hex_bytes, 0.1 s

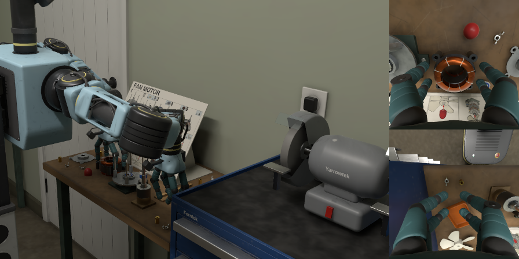R -51 615 1228, 0 100 0, -69 -1 72, 19, tips 19 -18 131, 19 18 131, -19 18 131, -19 -18 131. L -273 660 1577, 0 100 0, -70 0 72, 89, tips 19 53 131, 19 -53 131, -19 -53 131, -19 53 131. Base. Camera 705, 1 32 95, 100 -3 0

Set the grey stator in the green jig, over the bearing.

800800800800800800D3E8008008008008008008008008008008008008037FE8067F68047FD323800800800800800800800800800800800800800800800
